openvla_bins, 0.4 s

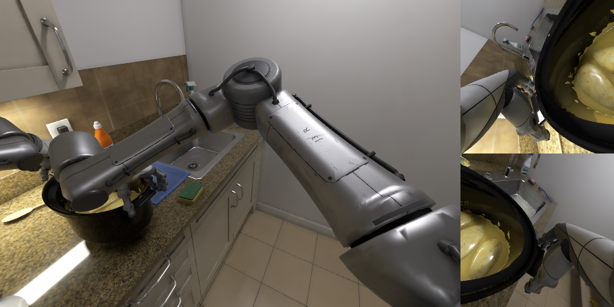R -244 126 558, 4 86 51, 38 -49 79, 89, tips 10 0 134, 25 106 137, 6 104 135, -11 105 131. L -569 55 674, -40 68 62, -39 48 -78, 90, tips 10 1 134, 25 -105 135, 6 -105 135, -11 -105 131. Base. Camera 1497, 0 -85 -53

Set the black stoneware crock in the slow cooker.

128 128 128 128 128 128 207 129 132 128 128 121 128 128 124 128 128 124 128 128 128 128 128 127 129 199 129 123 128 128 134 128 128 132 128 128 133 128 128 128 128
